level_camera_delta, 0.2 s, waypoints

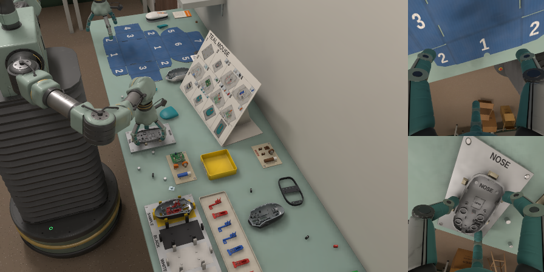R -205 1143 1175, 0 100 3, 24 3 -97, 88, tips 0 -42 148, 51 28 147, -46 33 146. L -470 1042 1806, 0 100 0, 51 0 -86, 142, tips 0 82 147, 71 -41 147, -71 -41 147. Base. Camera 1175, 1 70 72, 100 -1 0

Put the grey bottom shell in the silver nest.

R500503500500500500485t500516497i490486499m504492500 L500500500
